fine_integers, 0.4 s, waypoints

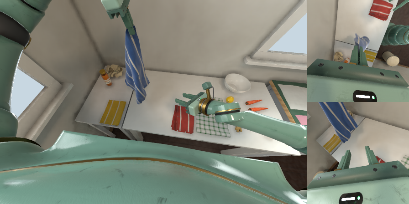R 385 -92 309, 56 60 -57, 72 -70 -2, 44. L 503 148 550, 18 -21 -96, -98 0 -18, 2. Base. Head 8 60. Camera 94 9 745, 50 7 -87, 14 -99 0
38536,-9192,30916,-22998,-9576,-11893,4435,50273,14781,55022,21695,-22077,4329,195,0,0,0,1401,10461

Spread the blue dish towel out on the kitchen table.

38375,-8380,30330,-22616,-9417,-12627,4435,49605,12868,55010,19397,-24435,4265,0,-4,-24,-10,1449,10445
